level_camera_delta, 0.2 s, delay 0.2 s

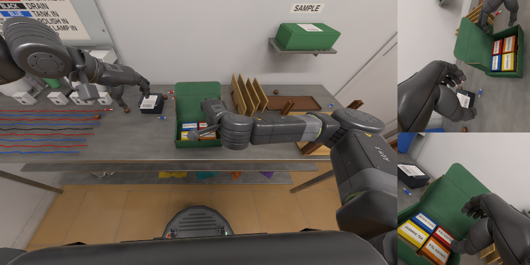R 31 383 365, -11 90 42, -23 -44 87, 63, tips 15 8 124, 21 86 125, 4 86 125, -13 87 121, -28 89 109. L -209 284 353, -12 97 21, -74 5 -67, 62, tips 15 -9 125, 21 -85 125, 4 -85 125, -13 -85 122, -27 -88 109. Base. Head -3 50. Camera 576, 0 80 61, 100 0 0

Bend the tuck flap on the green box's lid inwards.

R493492507505500501501t500501500i500499500m500500500r500499500l500501500 L506516505494490489501t500500500i500500500m500500500r500499500l500500500 B500500500 E500499
